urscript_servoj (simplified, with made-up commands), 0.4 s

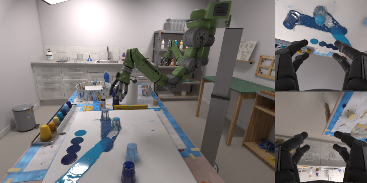R joints 35 5 57 70 130 135 40, 526 -502 332, 35 -24 -91, 56 83 0, 61, tips 18 -39 146, 18 39 147, -18 39 147, -18 -39 147. L joints 48 2 35 93 126 135 49, 400 577 263, 22 35 -91, -86 51 -1, 62, tips 18 39 146, 18 -39 147, -18 -39 147, -18 39 147. Torso joints 780. Base. Camera -120 1214 559, 48 -82 -31, -86 -52 3
right: servoj([0.6033, 0.0823, 0.9886, 1.2180, 2.2742, 2.3481, 0.6925])
right: rq_move(131)
right: set_thumb([0.018, -0.039, 0.146])
right: set_index([0.018, 0.039, 0.147])
right: set_middle([-0.018, 0.039, 0.147])
right: set_ring([-0.018, -0.039, 0.147])
left: servoj([0.8378, 0.0373, 0.6065, 1.6288, 2.1948, 2.3476, 0.8585])
left: rq_move(131)
left: set_thumb([0.018, 0.039, 0.146])
left: set_index([0.018, -0.039, 0.147])
left: set_middle([-0.018, -0.039, 0.147])
left: set_ring([-0.018, 0.039, 0.147])
set_torso([0.780])
set_base([0.000, 0.000, 0.0000])

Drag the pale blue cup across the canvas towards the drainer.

right: servoj([0.6025, 0.0825, 0.9886, 1.2178, 2.2734, 2.3478, 0.6930])
right: set_index([0.018, 0.038, 0.147])
right: set_middle([-0.018, 0.038, 0.147])
right: set_ring([-0.018, -0.038, 0.147])
left: servoj([1.0180, 0.0231, 0.4818, 1.6521, 2.2480, 2.1799, 1.0815])
left: rq_move(130)
set_base([0.000, 0.000, -0.0001])
